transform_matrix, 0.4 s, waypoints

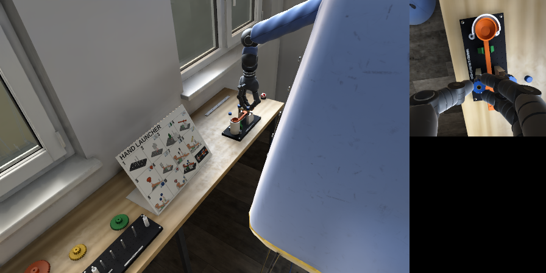R 608 -668 898, 0 0 -100, 98 -20 0, 11, tips 0 -19 176, 15 14 177, -15 17 177. Base. Camera 8 454 1701, 50 -61 -62, -81 -58 -8
matrix: 0.200 0.980 -0.004 0.608 0.980 -0.200 0.004 -0.668 0.003 -0.005 -1.000 0.898; gripper: 0.011; thumb: 0.000 -0.019 0.176; index: 0.015 0.014 0.177; middle: -0.015 0.017 0.177
base: 0.000 0.000 0.000

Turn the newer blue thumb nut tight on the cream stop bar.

matrix: 0.802 0.598 0.000 0.610 0.598 -0.802 0.002 -0.669 0.002 -0.002 -1.000 0.898; gripper: 0.013; thumb: 0.000 -0.020 0.176; index: 0.015 0.015 0.178; middle: -0.015 0.019 0.177
